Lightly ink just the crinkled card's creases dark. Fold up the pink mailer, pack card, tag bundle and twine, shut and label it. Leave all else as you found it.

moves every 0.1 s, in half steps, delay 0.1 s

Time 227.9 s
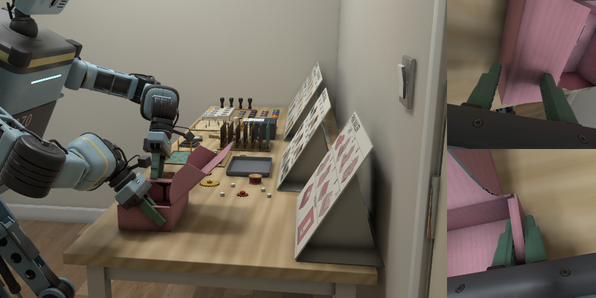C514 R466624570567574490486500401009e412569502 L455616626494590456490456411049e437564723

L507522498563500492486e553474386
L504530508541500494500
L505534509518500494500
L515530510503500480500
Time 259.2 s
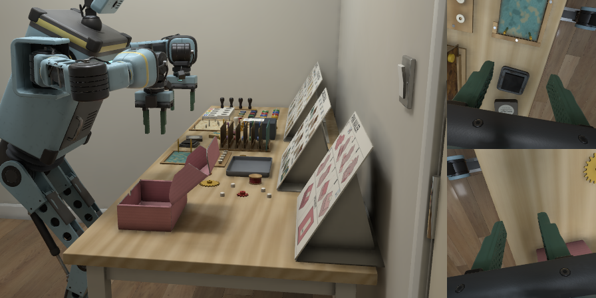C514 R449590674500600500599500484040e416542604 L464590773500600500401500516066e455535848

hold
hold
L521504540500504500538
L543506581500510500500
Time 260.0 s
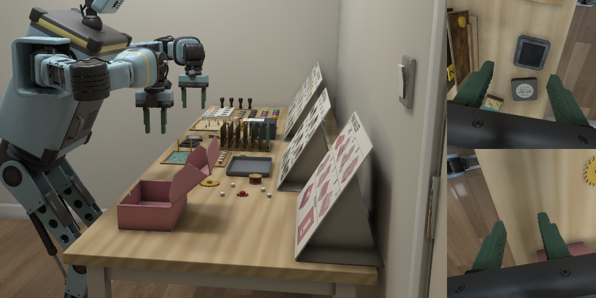C514 R449590674500600500599500484040e416542606 L476592795500600499403500525071e443538862

L550508594501512498500e458498530
L550506597501512498500e462502526
L549508596501510498500e469502519
L550510594500510500500
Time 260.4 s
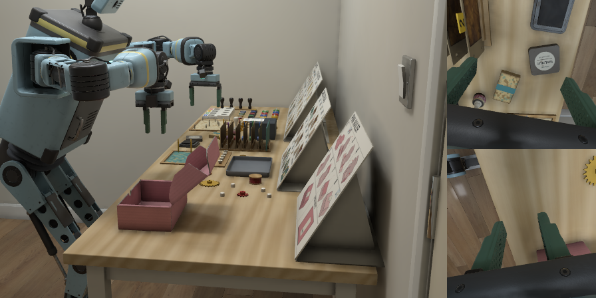C514 R449590674500600500599500484040e416541606 L486593816500600499405500533104e433538870

L550506594500512500500
L550506594501512498500
L550508594501512498500
L547514589501510498500
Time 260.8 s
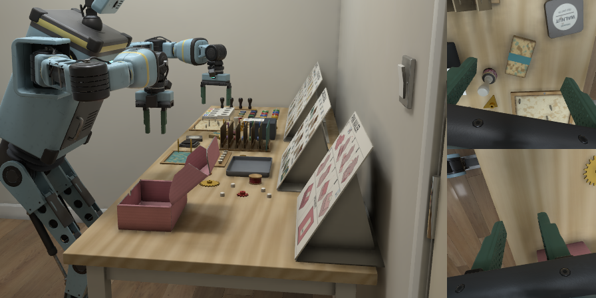C514 R449590674500600500599500484040e416542606 L498595840500600499409500542104e429540872

L534536563501508498500
L520556536
L509542515
hold
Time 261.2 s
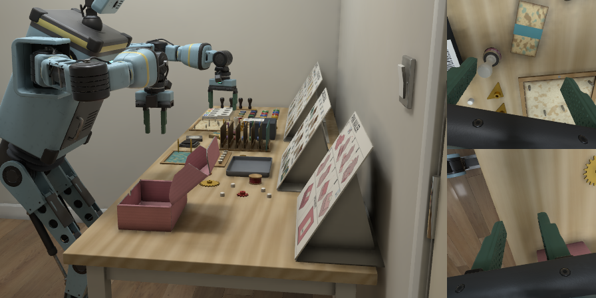C514 R449590674500600500599500484040e416542606 L503604850500600500411500545104e430541872

hold
L500500497
hold
L500502500
hold
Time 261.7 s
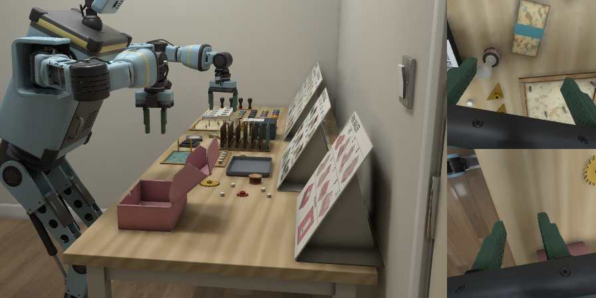C514 R449590674500600500599500484040e416542606 L503604850500600500411500545104e430542871

L502502501
hold
hold
hold
L480518474502498501472
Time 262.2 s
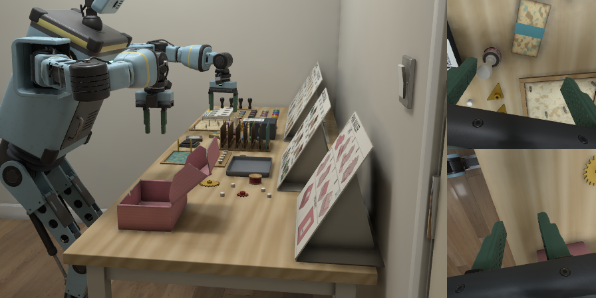C514 R449590674500600500599500484040e416542606 L503604850500600500411500545104e430542871

L462536451502496501500e491502505
L469548465500496500500e491500505
L487550487e500508500
L497556497
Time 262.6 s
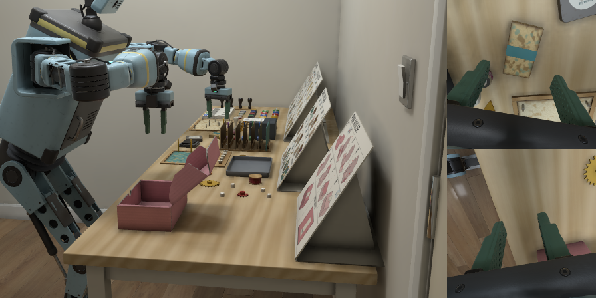C514 R449590674500600500599500484040e416542606 L498614843500600500410500543076e429543872

L500558500
L500558500
L501554498
L500542500
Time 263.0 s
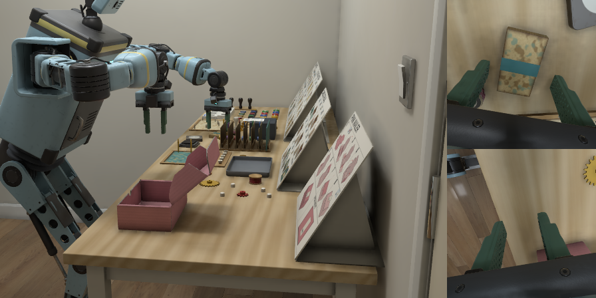C514 R449590674500600500599500484040e416542606 L498626843500600500410500543076e431547870

L500530500
L500516500
hold
hold
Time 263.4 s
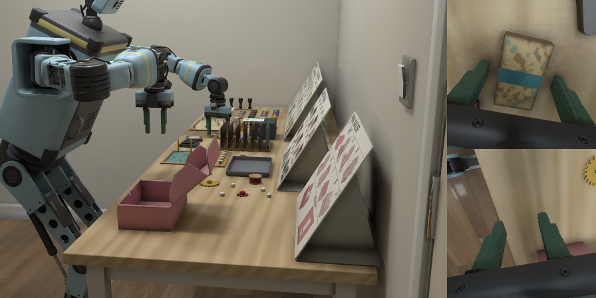C514 R449590674500600500599500484040e416542606 L498630843500600500410500543076e432548870

hold
hold
L500498500
hold
L500498500
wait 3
L502500501499500502468
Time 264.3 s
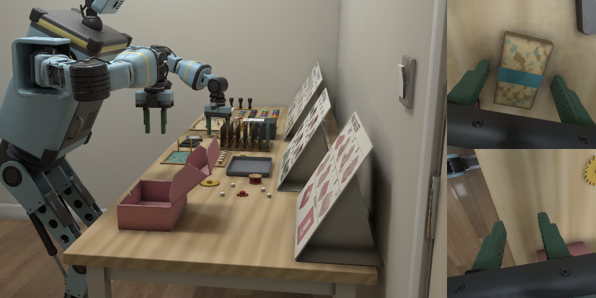C514 R449590674500600500599500484040e416542606 L498630843500600500410500543076e432548870

L502502501
L503502500
hold
L500500500
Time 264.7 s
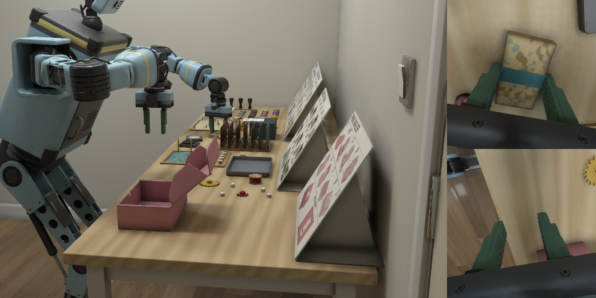C514 R449590674500600500599500484040e416542606 L498630843499600500410499543050e432548870

L500498500
L500486500
L500468500
L500450500
L499438502
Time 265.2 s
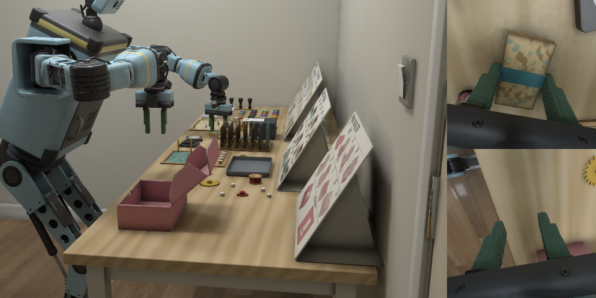C514 R449590674500600500599500484040e416542606 L498626843500600500410500543049e431546871

L499430502
L500426500
L500424500e493476505
L499430502
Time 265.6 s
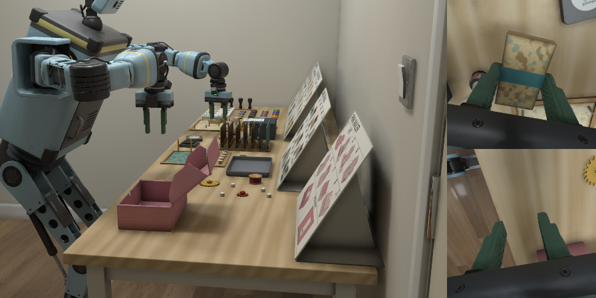C514 R449590674500600500599500484040e416542606 L498612843500600500410500543049e429544872

L500456500
L500486500
hold
hold
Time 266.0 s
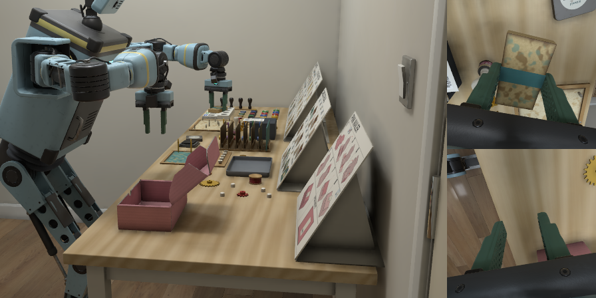C514 R449590674500600500599500484040e416542606 L498602843499600500410500543049e428541873

L482494462500494500500
L463486424500490500500
L456482408501490498500
L456482408500490500500
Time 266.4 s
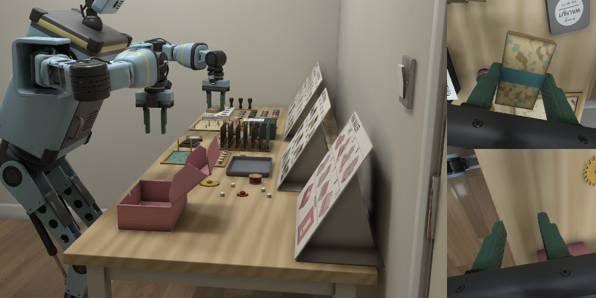C514 R449590674500600500599500484040e416542606 L493600833500600500408500538049e429541872

L456484411499490502500
L455484412499488502500e524490486
L455484410500488500500
L456484411500490500500
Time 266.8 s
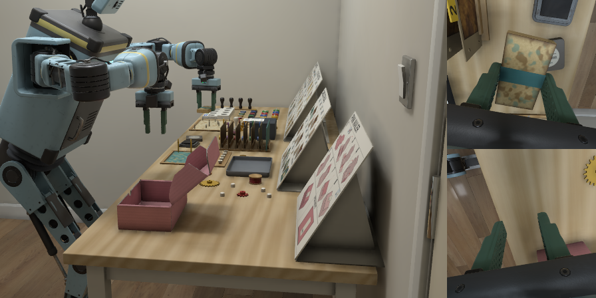C514 R449590674500600500599500484040e416542606 L485597815500600500405500532049e432540870

L456484411499490502500
L456484411499490502500
L455484410500490500500e551488459
L456484411500490500500e555488447
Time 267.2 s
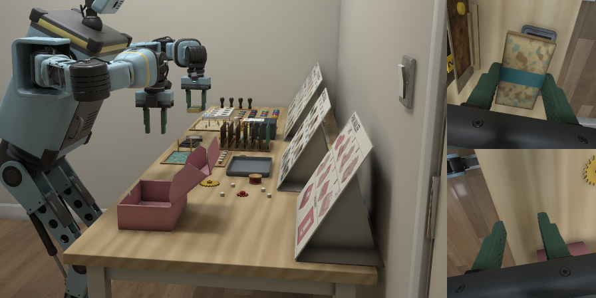C514 R449590674500600500599500484040e416542606 L475594795500600500403500524049e441539864

L457484409500490500500e558490441
L460486416499490502500e552488442
L475490449
L491496482498498499500
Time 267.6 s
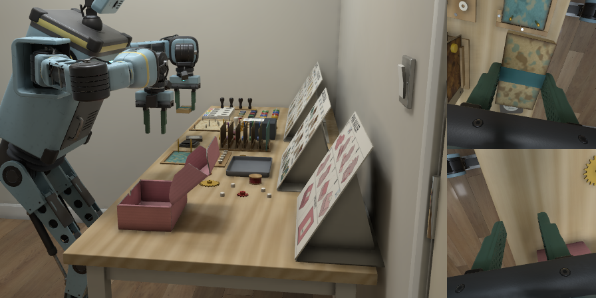C514 R449590674500600500599500484040e416541606 L466590775500600500401500516049e455536849

hold
L500500503
hold
hold
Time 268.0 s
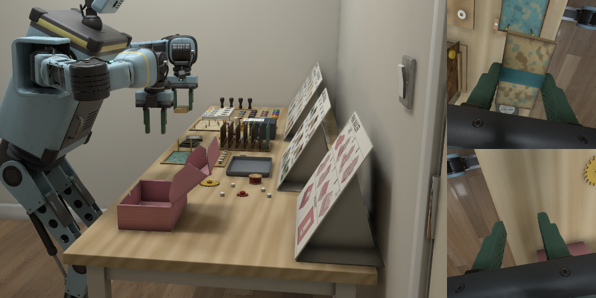C514 R449590675500600500599500484040e416541606 L465590774500600500401501516049e455536850

hold
B500498500
B500495500
B500492500
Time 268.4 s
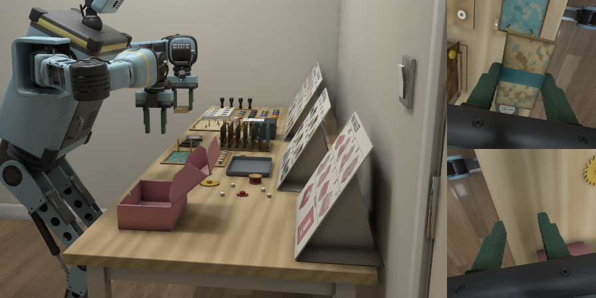C514 R449590674500600500599500484040e416541605 L465590774500600500401501516049e455536849

B500489500
B500486500
B500484500
B500482500
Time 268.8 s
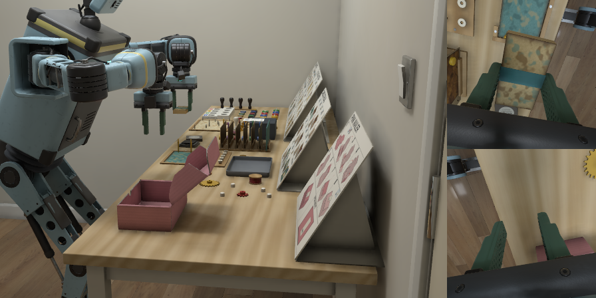C514 R448590670500600500599500484040e416541601 L464590769500600500401501516049e454536845

B500479500
B500477500
B500475500
B500473500
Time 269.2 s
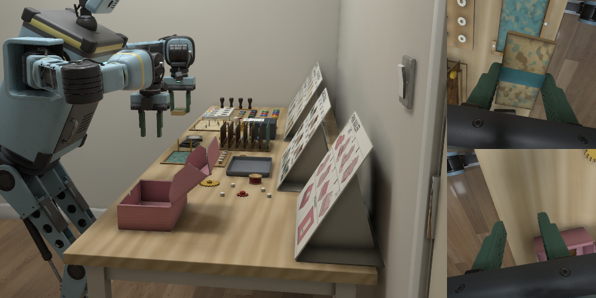C514 R447590661500600500599500484040e414541592 L463590760500600500401501516049e453536836

B501471501
B501469501
B500467500
B500466500
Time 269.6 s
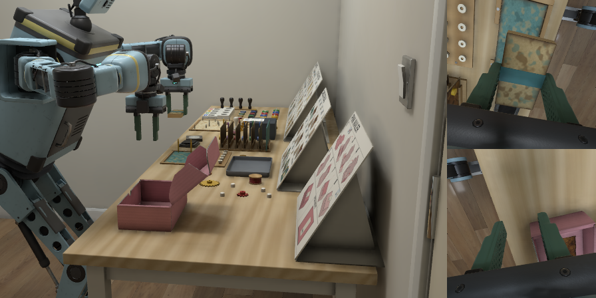C514 R446590649500600500599500485040e413541580 L461590748500600500401501515049e451536824

B500464500
B500463500
B500463500
B500462500
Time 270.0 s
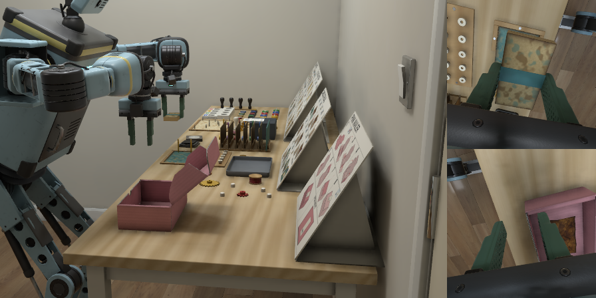C514 R443590633500600500599500485040e410541564 L459590733500600500401501515049e448536808

B500461500
B500460501
B501460501
B501461500
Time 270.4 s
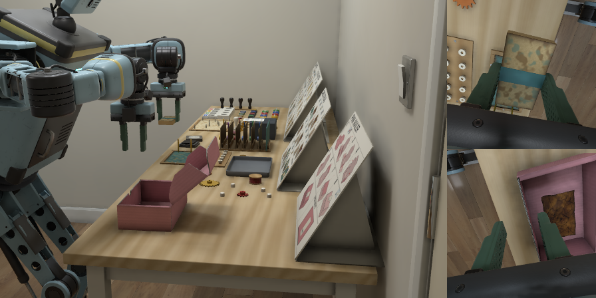C514 R440590616500600500599500485040e408541548 L456590716500600500401501515049e446536792

B500461500
B500461500
B500461500
B500462500
